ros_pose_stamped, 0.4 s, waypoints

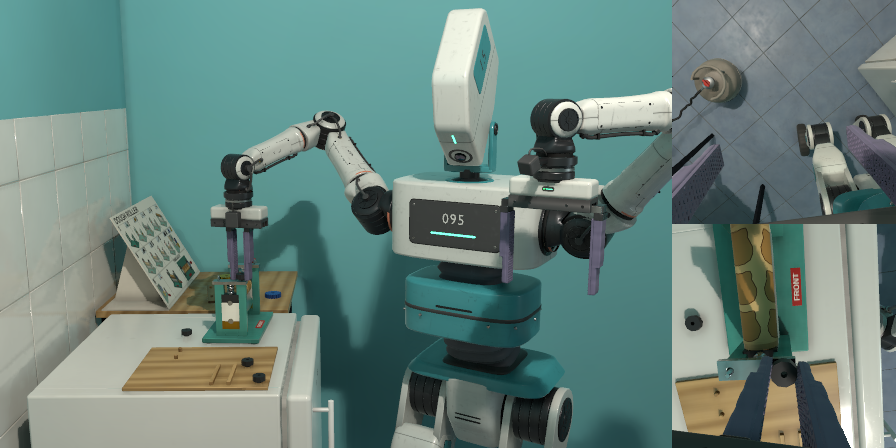R 203 -524 169, 0 0 -100, -29 96 0, 25. L 354 263 298, 0 0 -100, 0 -100 0, 128. Base. Camera 1494 613 607, -82 -55 -18, -55 83 -1
right_pose: {position: {x: 0.2033, y: -0.5241, z: 0.1693}, orientation: {x: 0.148, y: -0.989, z: -0.001, w: 0.000}}
right_gripper: {position: 0.0248}
left_pose: {position: {x: 0.3535, y: 0.2632, z: 0.2985}, orientation: {x: -1.000, y: 0.001, z: -0.001, w: 0.000}}
left_gripper: {position: 0.1280}
base: {forward: 0.0000, left: 0.0000, turn_left: 0.000}

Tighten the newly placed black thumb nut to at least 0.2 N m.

right_pose: {position: {x: 0.2021, y: -0.5249, z: 0.1693}, orientation: {x: 0.198, y: -0.980, z: 0.000, w: 0.001}}
right_gripper: {position: 0.0398}
left_pose: {position: {x: 0.3532, y: 0.2631, z: 0.2985}, orientation: {x: -1.000, y: 0.001, z: -0.001, w: 0.000}}
base: {forward: -0.0001, left: 0.0000, turn_left: 0.000}
